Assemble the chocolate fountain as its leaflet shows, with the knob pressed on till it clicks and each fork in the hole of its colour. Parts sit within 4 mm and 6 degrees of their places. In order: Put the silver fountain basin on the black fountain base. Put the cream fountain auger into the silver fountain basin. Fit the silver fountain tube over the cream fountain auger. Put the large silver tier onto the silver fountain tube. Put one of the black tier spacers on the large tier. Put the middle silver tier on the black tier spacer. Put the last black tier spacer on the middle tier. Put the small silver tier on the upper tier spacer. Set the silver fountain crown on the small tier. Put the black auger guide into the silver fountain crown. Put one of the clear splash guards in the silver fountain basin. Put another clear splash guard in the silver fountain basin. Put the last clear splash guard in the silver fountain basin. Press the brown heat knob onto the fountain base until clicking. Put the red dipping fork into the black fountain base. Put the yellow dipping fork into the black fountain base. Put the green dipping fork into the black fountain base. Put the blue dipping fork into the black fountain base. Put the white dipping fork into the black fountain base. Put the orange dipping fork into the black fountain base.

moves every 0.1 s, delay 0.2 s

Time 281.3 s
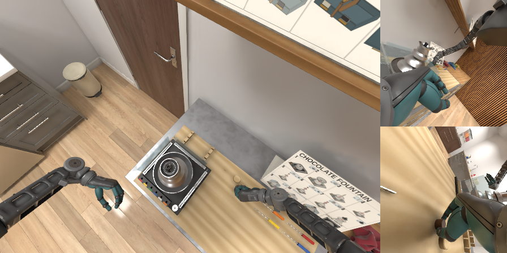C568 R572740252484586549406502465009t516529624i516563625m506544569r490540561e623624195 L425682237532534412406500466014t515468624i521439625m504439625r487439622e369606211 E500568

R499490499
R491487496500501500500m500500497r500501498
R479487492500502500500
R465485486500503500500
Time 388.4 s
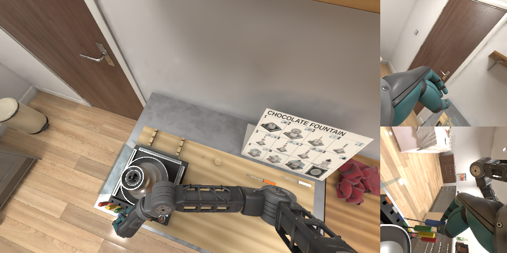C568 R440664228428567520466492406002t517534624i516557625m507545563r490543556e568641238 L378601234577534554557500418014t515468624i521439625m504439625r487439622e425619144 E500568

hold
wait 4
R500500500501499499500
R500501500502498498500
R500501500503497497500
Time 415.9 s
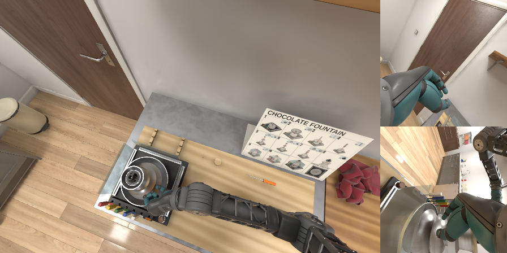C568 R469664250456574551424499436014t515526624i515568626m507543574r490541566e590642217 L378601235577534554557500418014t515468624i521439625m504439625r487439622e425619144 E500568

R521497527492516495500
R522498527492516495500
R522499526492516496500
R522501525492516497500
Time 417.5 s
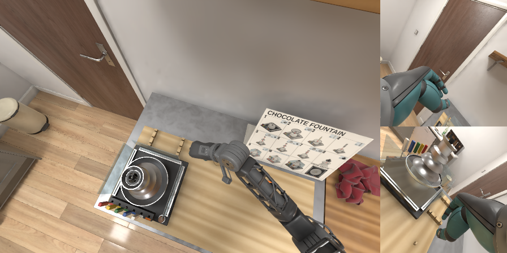C568 R511674287505598520403500524014t515526624i515568626m507543574r490541566e593642211 L378601234577534554557500418014t515468624i521439625m504439625r487439622e425619144 E500568

R531514504492516503500
R532513503492516504500
R532513501492516505500
R533512498493516505500
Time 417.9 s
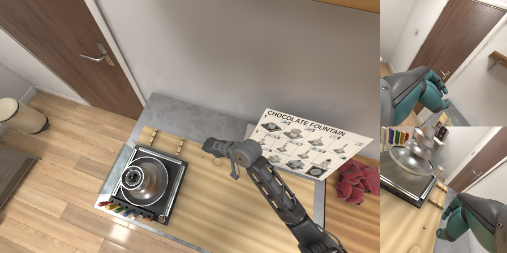C568 R525681289503600505412500547014t515526624i515568626m507543574r490541566e596641205 L378601234577534554557500418014t515468624i521439625m504439625r487439622e425619144 E500568

R533510497493516505500
R533510495493515506500
R533510493494515506500e504494476
R534509491494516507500
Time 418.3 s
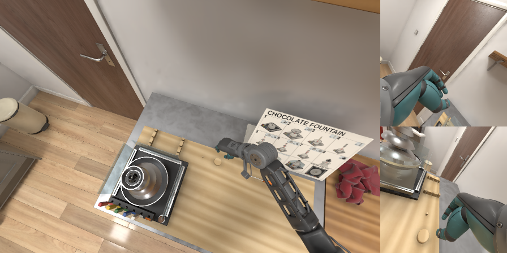C568 R540686288494600493428500569014t515526624i515568626m507543574r490541566e601638195 L378601234577534554557500418014t515468624i521439625m504439625r487439622e425619144 E500568

R533509489495516507500
R534509489495516507500
R534509487495516508500
R534508486496516508500
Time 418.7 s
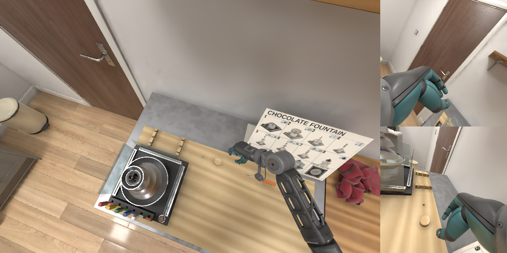C568 R553690284482598488444500583014t515526624i515568626m507543574r490541566e602635186 L378601234577534554557500418014t515468624i521439625m504439625r487439622e425619144 E500568

R534508484497516508500
R534508483497516508500
R534509483497516509500
R533509483498515509500
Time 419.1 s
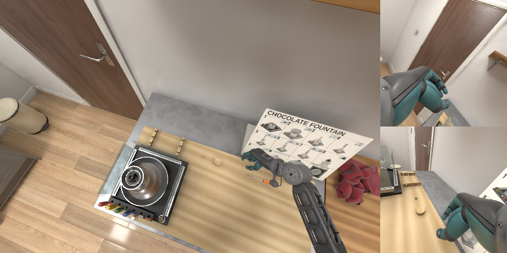C568 R567693278467594488466500594014t515526624i515568626m507543574r490541566e602631175 L378601234577534554557500418014t515468624i521439625m504439625r487439622e425619144 E500568

R533508482499515509500
R533508480499516509500
R532509479499516509500
R532509480500516509500
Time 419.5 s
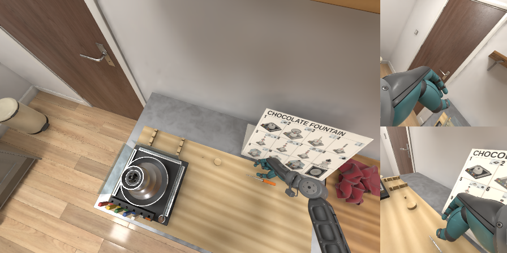C568 R582697271453588495489500599014t515526624i515568626m507543574r490541566e600627165 L378601234577534554557500418014t515468624i521439625m504439625r487439622e425619144 E500568

R532508480501516509500
R529507480502515508500
R525506482502513507500
R519505486501510506500
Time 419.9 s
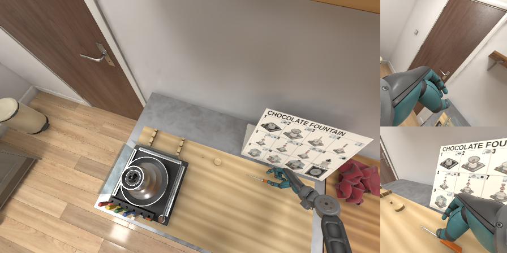C568 R596700262441581508514501599014t515526624i515568626m507543574r490541566e594625158 L378601234577534554557500418014t515468624i521439625m504439625r487439622e425619144 E500568

R513504491501507504500
R508503495501504502500
hold
hold
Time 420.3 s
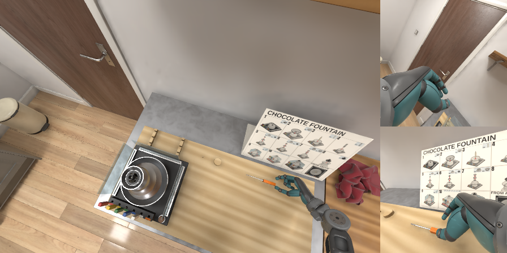C568 R604702256437575519529500596014t515526624i515568626m507543574r490541566e588626156 L378601234577534554557500418014t515468624i521439625m504439625r487439622e425619144 E500568

hold
hold
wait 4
R500502500
R499506501499501500500
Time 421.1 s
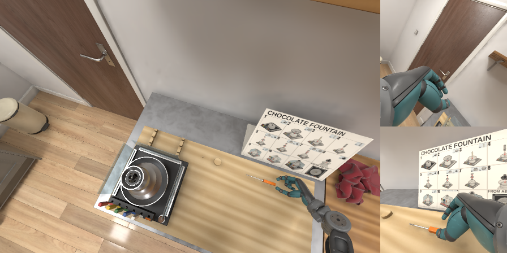C568 R605702256436575520530500595014t515526624i515568626m507543574r490541566e588626156 L378601234577534554557500418014t515468624i521439625m504439625r487439622e425619144 E500568

R499511502
R499515502499501500500
R499516502
R499516501
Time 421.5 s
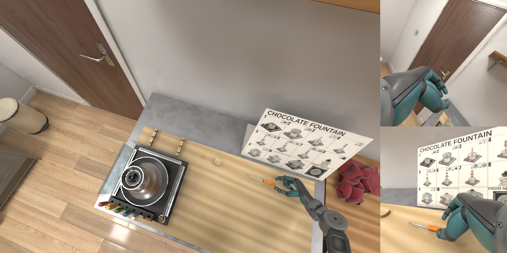C568 R605706256437575520531501595014t515526624i515568626m507543574r490541566e588627157 L378601234577534554557500418014t515468624i521439625m504439625r487439622e425619144 E500568

R499513501
R500509500
R500505500
hold
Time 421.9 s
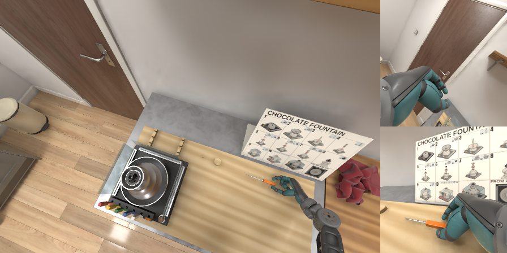C568 R604712257437575520532502595014t515526624i515568626m507543574r490541566e587630160 L378601234577534554557500418014t515468624i521439625m504439625r487439622e425619144 E500568

hold
R500501499t499506500i500494500
R500500499
Ri500493500
R499500499t500505500i501492499
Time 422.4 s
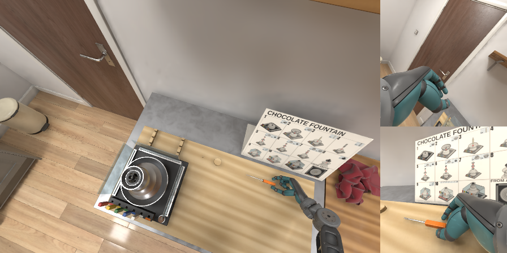C568 R604712257437575520532501595012t515527625i515566626m507543574r490541566e587631161 L378601235577534554557500418014t515468624i521439625m504439625r487439622e425619144 E500568

Rt500505500i501493500
Rt500505500i501493500
R500499500t499502499i500498499
R500494500t500507498i501493497m500500499r500500499
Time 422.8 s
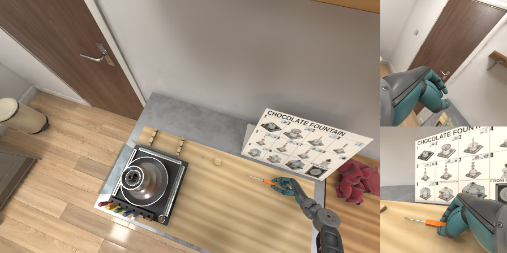C568 R604712257437575520532502595003t516532625i516558626m507543574r490541566e587630160 L378601234577534554557500418014t515468624i521439625m504439625r487439622e425619144 E500568

R498488501500500499500t501512496i502490495m500500497r500500497
R491484507499495497500t501508498i501494498
R482482515499490495500t501507498m500500497r500500497
R474480521499486494500t501507498i501493498m500500497r500500497
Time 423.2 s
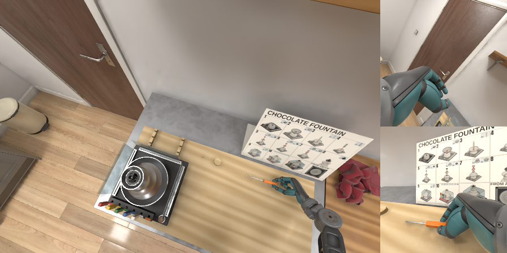C568 R604709257438576519531501595002t515533624i516556625m507543572r490541564e587629159 L378601234577534554557500418014t515468624i521439625m504439625r487439622e425619144 E500568

R470479522498484492500t501508498i501491497m500500497
R468479522499483492500t501509497i501489496m500500497r500500497
R468479523500483492500t502511497i502488496m500500497r500501497
R468480522500483492500t502510497i502490496m500500497
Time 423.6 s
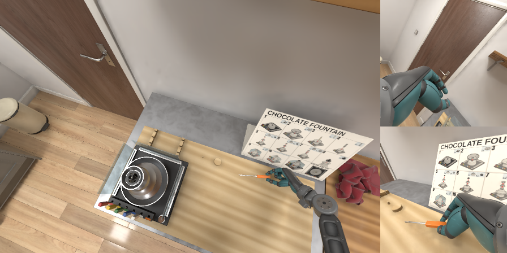C568 R592700265443582505510501600002t515533624i516557626m507544569r490541560e594627160 L378601234577534554557500418014t515468624i521439625m504439625r487439622e425619144 E500568

R468480521501483492500t501508498i501492497m500500497r500501498
R467481520502483492500t501510497i501490496m500500497r500501498
R467481520502483492500t501506498i501494498m500501498
R466481519503483492500r500501500e509508528
